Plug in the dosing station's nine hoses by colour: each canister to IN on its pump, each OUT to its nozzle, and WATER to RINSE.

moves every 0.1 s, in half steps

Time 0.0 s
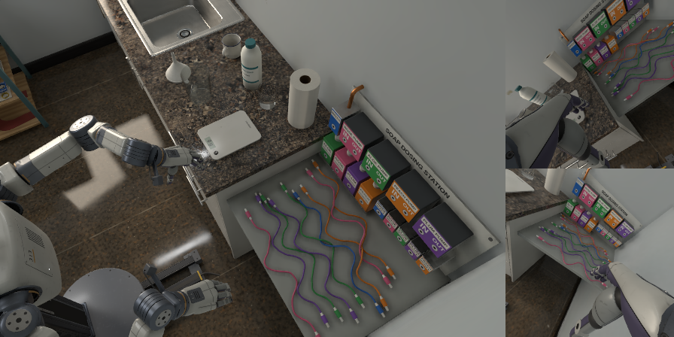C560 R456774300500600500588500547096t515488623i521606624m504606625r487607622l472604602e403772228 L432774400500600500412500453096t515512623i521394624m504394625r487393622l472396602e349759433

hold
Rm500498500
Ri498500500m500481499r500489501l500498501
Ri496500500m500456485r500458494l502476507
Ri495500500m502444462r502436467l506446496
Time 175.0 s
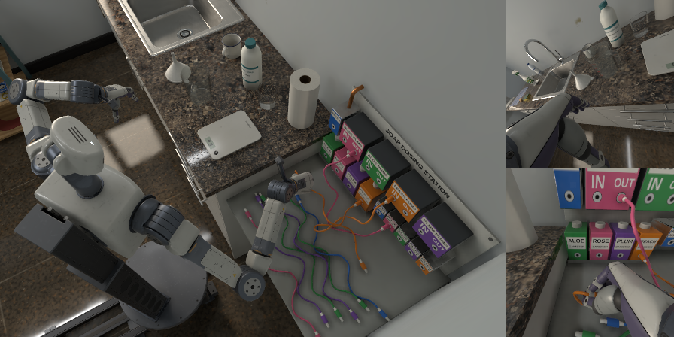C560 R531827424489583555598501519000t513540625i517549625m507544564r490542557l478541552e482817321 L368777473500600500454500411096t515512623i521394624m504394625r487393622l472396602e282758477

R532560507506504500500
R513552506
R504532504t503510497i502491497
R501512501l501500500
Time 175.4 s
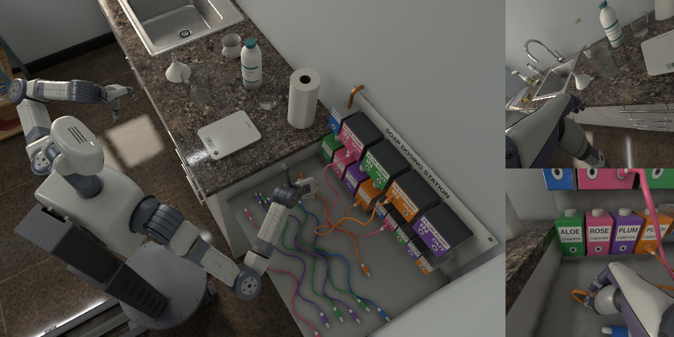C560 R537839426490581558599500517000t513540625i517549625m507545563r490543556l478541551e479821322 L368777473500600500454500411096t515512623i521394624m504394625r487393622l472396602e282758477

Rt502508497i501493497m500499501r500499501l501500501
Rm500499502r500499502
Rt502507498i500493498l501499502
Rt502508498m500500502r500499502
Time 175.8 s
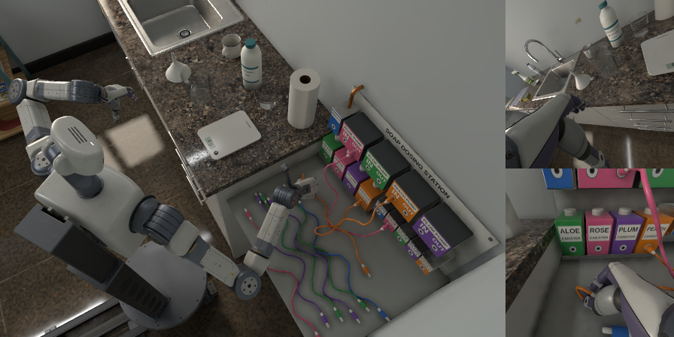C560 R537839426490581558599500517000t513540625i517550625m507544565r490542557l478541552e479821322 L368777473500600500454500411096t515512623i521394624m504394625r487393622l472396602e282758477

Rt502507498m500500502
Rt502508498l500500501
Rt502507498r500500501
R504500493t502504499i501496499m500500502r500500501l500500501
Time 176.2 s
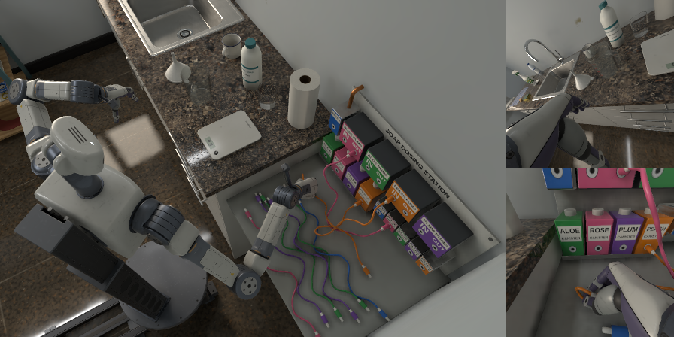C560 R537839426490581558599500517000t513540625i517550625m507544567r490541559l478540554e479821322 L368777473500600500454500411096t515512623i521394624m504394625r487393622l472396602e282758477

R512500481t502492500i499509501m500499503r500499503l501499502
R518500471t501479500i498524501m500499505r500498504l501499504
R521500465t501476500i498528500m500501504r500498504l500500503
R517498469t500481499m500501504r500499503l500500503
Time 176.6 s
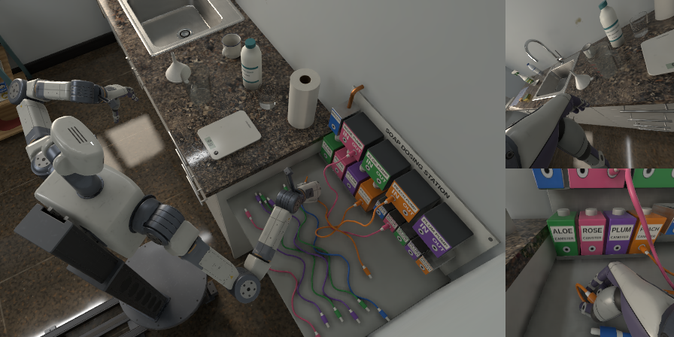C560 R540839421490581558599500517017t515523625i515568627m507544571r490540563l479539557e479820319 L368777473500600500454500411096t515512623i521394624m504394625r487393622l472396602e282758477

R512498478r500500502
R508494488m500499502
R507490493r500501501l500500501
R503482494
